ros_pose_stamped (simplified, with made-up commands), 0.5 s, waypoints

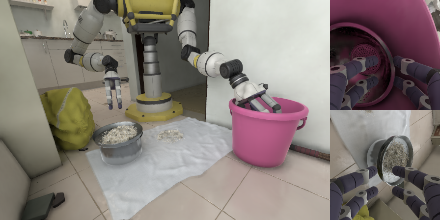R 439 -396 252, 68 -6 -73, 73 -2 68, 35, tips 30 -31 235, 29 31 235, -29 31 235, -29 -31 235. L 1016 227 188, 64 12 -76, 75 -32 58, 35, tips 29 31 235, 29 -30 234, -29 -30 234, -29 31 235. Camera 1430 -434 513, -88 34 -32, 37 93 -5
right_pose: {position: {x: 0.4389, y: -0.3955, z: 0.2523}, orientation: {x: 0.672, y: 0.644, z: 0.238, w: 0.277}}
right_gripper: {position: 0.0355}
right_thumb: {thumb_x: 0.0297, thumb_y: -0.0305, thumb_z: 0.2347}
right_index: {index_x: 0.0295, index_y: 0.0306, index_z: 0.2345}
right_middle: {middle_x: -0.0295, middle_y: 0.0308, middle_z: 0.2346}
right_ring: {ring_x: -0.0295, ring_y: -0.0308, ring_z: 0.2346}
left_pose: {position: {x: 1.0161, y: 0.2269, z: 0.1876}, orientation: {x: 0.750, y: 0.561, z: 0.315, w: 0.152}}
left_gripper: {position: 0.0349}
left_thumb: {thumb_x: 0.0294, thumb_y: 0.0310, thumb_z: 0.2349}
left_index: {index_x: 0.0295, index_y: -0.0296, index_z: 0.2344}
left_middle: {middle_x: -0.0295, middle_y: -0.0298, middle_z: 0.2344}
left_ring: {ring_x: -0.0295, ring_y: 0.0310, ring_z: 0.2350}

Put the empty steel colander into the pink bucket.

right_pose: {position: {x: 0.4389, y: -0.3956, z: 0.2524}, orientation: {x: 0.672, y: 0.644, z: 0.238, w: 0.277}}
right_gripper: {position: 0.0359}
right_thumb: {thumb_x: 0.0297, thumb_y: -0.0314, thumb_z: 0.2343}
right_index: {index_x: 0.0295, index_y: 0.0305, index_z: 0.2340}
right_middle: {middle_x: -0.0295, middle_y: 0.0310, middle_z: 0.2345}
right_ring: {ring_x: -0.0295, ring_y: -0.0310, ring_z: 0.2341}
left_pose: {position: {x: 0.9851, y: 0.2228, z: 0.2441}, orientation: {x: 0.738, y: 0.579, z: 0.309, w: 0.158}}
left_gripper: {position: 0.0340}
left_thumb: {thumb_x: 0.0294, thumb_y: 0.0300, thumb_z: 0.2339}
left_index: {index_x: 0.0295, index_y: -0.0297, index_z: 0.2345}
left_middle: {middle_x: -0.0295, middle_y: -0.0303, middle_z: 0.2344}
left_ring: {ring_x: -0.0295, ring_y: 0.0302, ring_z: 0.2342}
